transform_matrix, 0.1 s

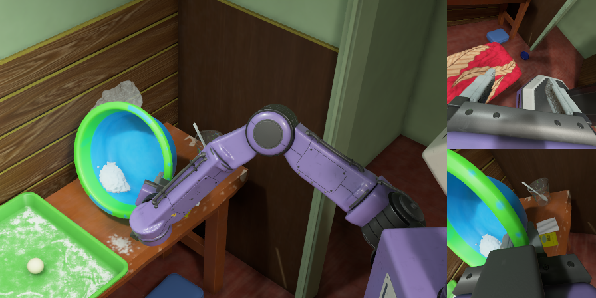R 498 -578 636, -16 -95 -28, -92 25 -31, 22. L 446 25 603, -22 -79 -57, -96 7 27, 94. Camera 506 607 1713, -9 -77 -63, -100 8 4
right matrix: -0.366 -0.917 -0.161 0.498 -0.203 0.248 -0.947 -0.578 0.908 -0.314 -0.277 0.636; gripper: 0.022
left matrix: 0.171 -0.960 -0.221 0.446 -0.611 0.073 -0.788 0.025 0.773 0.270 -0.574 0.603; gripper: 0.094

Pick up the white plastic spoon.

right matrix: -0.482 -0.873 -0.077 0.500 -0.438 0.317 -0.841 -0.578 0.758 -0.372 -0.535 0.625; gripper: 0.000
left matrix: 0.170 -0.960 -0.221 0.446 -0.611 0.073 -0.788 0.025 0.773 0.269 -0.575 0.604
